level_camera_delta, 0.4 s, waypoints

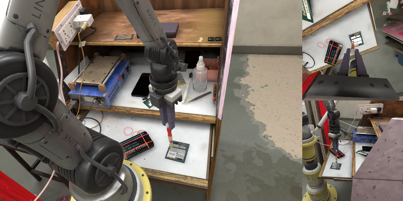R -6 461 412, 0 100 0, 71 0 -70, 15. Camera 598, -8 66 75, 99 12 0

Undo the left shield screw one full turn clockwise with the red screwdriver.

R500504500500576500485
